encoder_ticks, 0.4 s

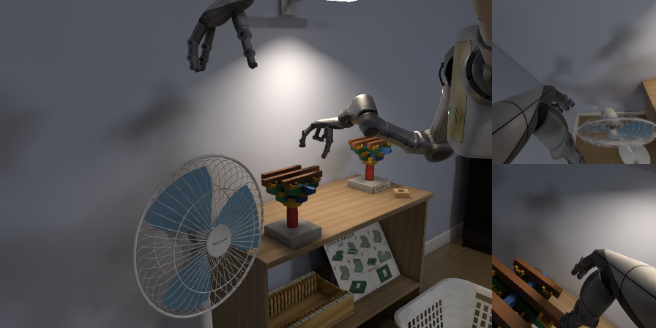R joints 1 42 -20 138 -3 -80 66, 531 -336 310, 37 6 -93, 87 -38 32, 78, tips 11 4 134, 25 98 136, 7 98 136, -11 44 71. L joints -50 136 71 116 92 -63 63, 599 270 630, 0 0 -100, -100 0 0, 104, tips 9 10 133, 25 -112 135, 6 -113 135, -11 -113 131. Torso joints 886. Base. Camera 272 1029 629, 35 -90 -26, -94 -35 -5
2060,2531,1823,3616,2015,1132,2804,78,11,4,134,25,98,136,7,98,136,-11,44,71,1483,3598,2857,3363,3094,1330,2763,104,9,10,133,25,-112,135,6,-113,135,-11,-113,131,886,0,0,2048

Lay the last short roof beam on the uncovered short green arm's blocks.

1896,2659,1985,3661,2221,1231,2769,79,11,3,134,25,99,136,7,99,136,-11,44,72,1483,3598,2857,3364,3093,1330,2764,104,9,10,133,25,-112,135,6,-113,135,-11,-113,131,887,0,0,2048
